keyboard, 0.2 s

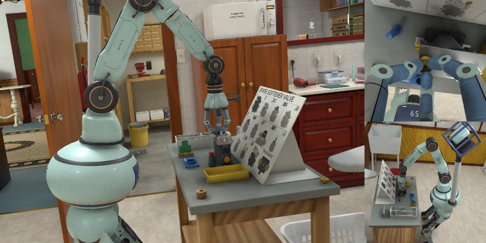R 111 325 1407, 0 100 0, -23 0 -97, 11, tips 0 -12 145, 14 5 146, -10 8 145. Base. Camera 449, -2 19 98, 100 9 0

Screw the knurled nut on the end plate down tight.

> e1 x1
